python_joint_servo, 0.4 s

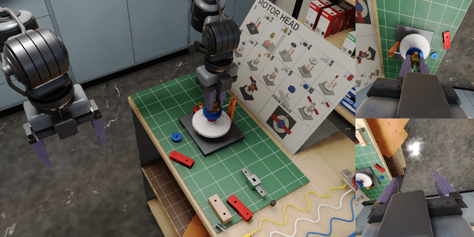R joints -17 7 -18 119 7 -101 12, 313 -168 1127, 0 0 -100, 0 -100 0, 94. L joints -30 4 -9 105 3 -75 7, 234 210 988, 1 0 -100, 0 -100 0, 23. Torso joints 786. Base. Camera 728 -167 1619, -58 31 -75, 48 88 0
right.servo_j([-0.295, 0.124, -0.314, 2.082, 0.121, -1.765, 0.217])
right.gripper.move(0.094)
left.servo_j([-0.524, 0.078, -0.161, 1.837, 0.055, -1.303, 0.128])
left.gripper.move(0.023)
torso.move(0.786)
base.move(0.000, 0.000, 0.000)

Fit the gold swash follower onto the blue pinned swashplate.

right.servo_j([-0.295, 0.124, -0.314, 2.081, 0.121, -1.764, 0.217])
left.servo_j([-0.522, 0.086, -0.147, 1.836, -0.020, -1.305, 0.193])
left.gripper.move(0.034)
